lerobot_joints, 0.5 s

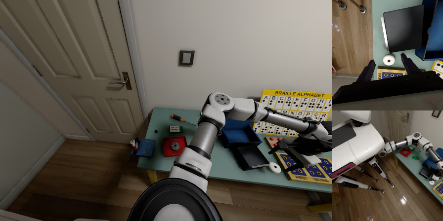R joints 14 96 96 88 -97 -86 -32, 544 -475 122, -1 2 -100, 93 36 0, 72. Torso joints 640. Base. Camera 250 14 655, 70 12 -70, 17 -99 0
{"j1.pos": 14.0, "j2.pos": 96.2, "j3.pos": 95.8, "j4.pos": 87.5, "j5.pos": -97.1, "j6.pos": -85.6, "j7.pos": -32.0, "grip.pos": 65, "t1.pos": 639.9, "forward.pos": 0.0, "left.pos": 0.0, "turn_left.pos": 0.0}

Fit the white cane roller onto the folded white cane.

{"j1.pos": 20.5, "j2.pos": 90.3, "j3.pos": 99.0, "j4.pos": 79.0, "j5.pos": -92.1, "j6.pos": -82.3, "j7.pos": -27.4, "grip.pos": 65, "t1.pos": 639.6, "forward.pos": -0.1, "left.pos": 0.2, "turn_left.pos": 0.0}
